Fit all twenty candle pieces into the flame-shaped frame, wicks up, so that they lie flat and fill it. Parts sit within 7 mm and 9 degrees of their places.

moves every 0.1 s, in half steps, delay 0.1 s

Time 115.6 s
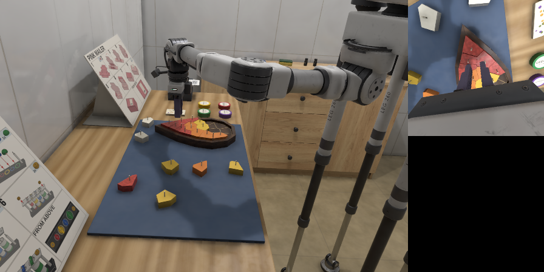C529 R479615499501600500514499599020e528555420

R388512550
R406520544498500504500
R427526533
R451524522
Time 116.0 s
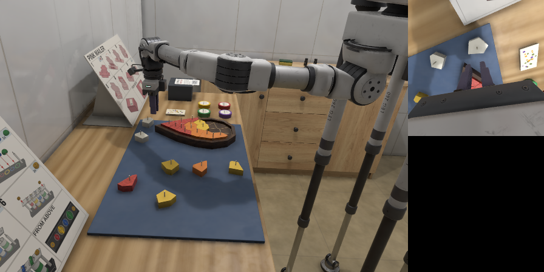C529 R458618509501600500514500599020e522558443

R470522511
R486516505
R496508502
hold
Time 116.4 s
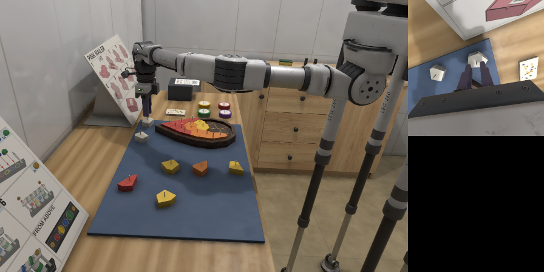C529 R452621511500600500514500599020e521561453

hold
hold
R500512500
R500524500
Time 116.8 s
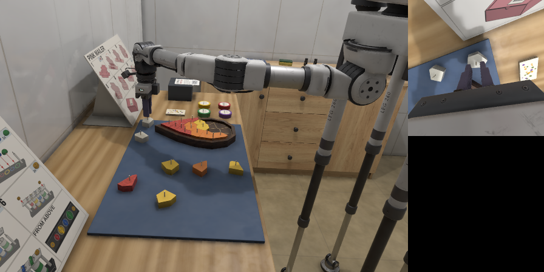C529 R452622512500600500514500599020e521561452

R500524500
R500516500
R500508500
hold
